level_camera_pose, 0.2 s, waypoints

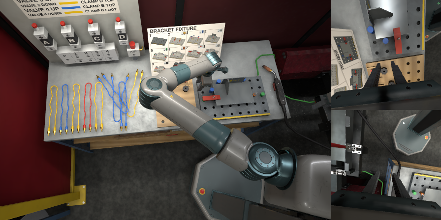R 818 1038 343, 0 100 0, -99 0 -11, 46. L 206 1104 487, -6 100 -1, 9 -1 -100, 38. Base. Camera 1199, 1 96 29, 100 -2 0
R705760336500600500401500489046 L552776372494600499509499400038 B500500500

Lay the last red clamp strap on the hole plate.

L536777382489599499509500400038
